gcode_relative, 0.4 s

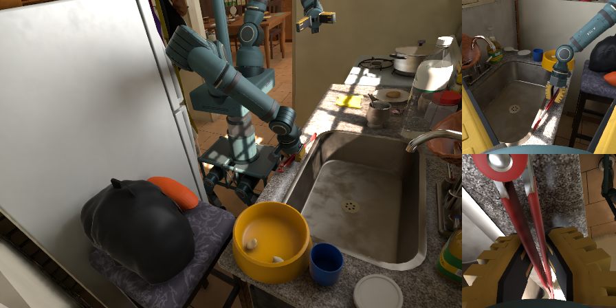R 472 -339 856, 6 36 -93, -99 17 0, 11. L 416 55 1209, 32 -94 -8, -94 -31 -14, 87. Camera 705 -1010 1405, -49 64 -59, 85 51 -15

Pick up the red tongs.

T1 G91 G1 X1.8 Y-34.5 Z63.7 A-8.5 B2.3 C-1.4 S9.6
T2 G91 G1 X0.0 Y0.0 Z0.0 A0.0 B0.0 C0.0 S87.2
